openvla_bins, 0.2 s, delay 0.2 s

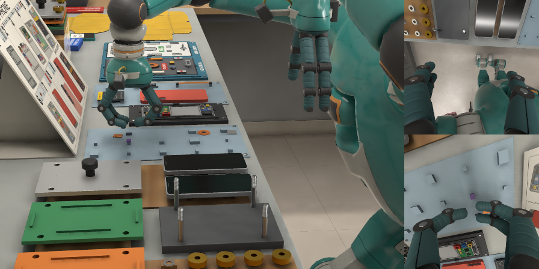R -142 -16 1354, -1 92 38, -99 -5 10, 13, tips 0 -15 129, 12 15 131, -12 15 130. L 159 -76 1049, -1 93 38, -11 -38 92, 126, tips 0 75 145, 12 -74 147, -12 -74 147. Base. Camera 526, 1 -93 -38

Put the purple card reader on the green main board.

128 128 128 128 128 128 27 128 128 128 128 128 128 128 128 128 128 128 128 128 128 128 255 128 128 128 128 128 128 128 128 128 128 128 128
